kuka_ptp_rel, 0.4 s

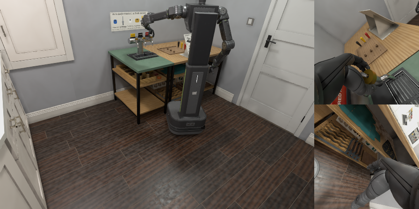R joints -40 13 0 83 1 -11 -2, 164 -299 660, -7 -19 -98, 99 13 -10, 81, tips 13 -10 103, 18 89 104, 3 90 105, -11 90 102, -24 88 86. L joints 54 63 -63 65 114 -61 -72, 535 413 991, 0 0 -100, -52 85 0, 39, tips 12 -14 104, 20 -65 106, 5 -65 106, -8 -34 52, -18 -33 47. Torso joints 863. Base. Camera -1793 637 1515, 83 -12 -55, -12 -99 5

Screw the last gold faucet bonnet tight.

R: PTP_REL {A1 0.05, A2 0.03, A3 -0.02, A4 -0.02, A5 0.02, A6 -0.05, A7 0.01}
L: PTP_REL {A1 -0.85, A2 9.01, A3 -7.05, A4 21.82, A5 -34.22, A6 22.95, A7 68.92}
L: GRIP(39.2)
L: SET_ring({ring_x 0.1, ring_y 0.1, ring_z 1.9})
L: SET_little({little_x -0.3, little_y -0.3, little_z 1.2})
